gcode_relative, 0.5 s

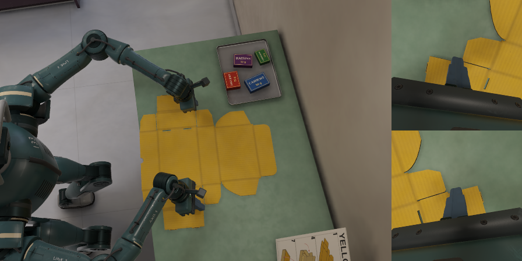R 615 -128 848, 49 -22 -85, -9 -98 20, 0. L 622 263 847, 29 13 -95, 6 -99 -11, 0. Base. Camera 603 -391 2215, 1 37 -93, 100 -7 -2

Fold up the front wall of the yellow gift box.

T1 G91 G1 X-131.6 Y55.3 Z-2.1 A6.8 B-0.5 C5.8 S0.5
T2 G91 G1 X-36.3 Y-86.9 Z11.8 A-4.2 B9.7 C-1.6 S65.5
